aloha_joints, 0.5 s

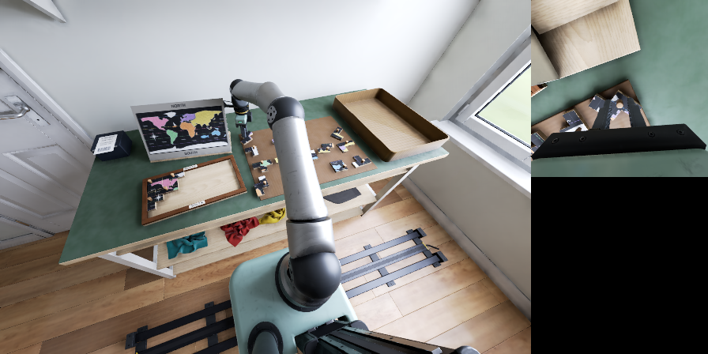R joints 10 59 27 55 -25 71 -56, 726 17 36, 0 0 -100, 93 -36 0, 28. Torso joints 469. Base. Camera 3 128 631, 57 -18 -80, -30 -95 0
[0.183, 1.032, 0.474, 0.958, -0.428, 1.236, -0.975, 0.25, 0.469, 0.000, 0.000, 0.000]

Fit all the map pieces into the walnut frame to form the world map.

[0.183, 1.024, 0.474, 0.954, -0.425, 1.247, -0.977, 0.00, 0.469, 0.000, 0.000, 0.000]
